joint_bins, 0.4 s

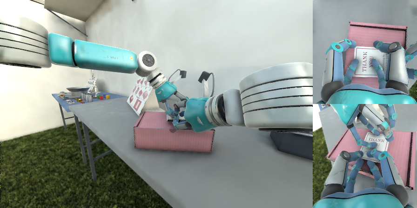R joints 64 38 -74 123 7 -65 -135, 480 -1 106, 75 50 -43, -2 -64 -77, 17, tips 0 -14 123, 14 0 124, 0 17 123, -14 0 123. L joints 84 34 -75 74 -74 50 -75, 566 -7 101, 12 -61 -79, -59 -68 44, 49, tips 0 33 123, 33 0 123, 0 -30 122, -31 0 122. Torso joints 366. Base. Head 10 14. Camera 169 16 227, 95 17 -25, 18 -98 0

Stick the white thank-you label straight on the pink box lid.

128 128 128 128 128 128 128 13 128 128 128 128 128 128 128 127 128 128 128 128 128 128 128 127 128 128 128 160 128 128 128 128 128 128 128 127 128 126 128 129 128 128 128 128 128 128
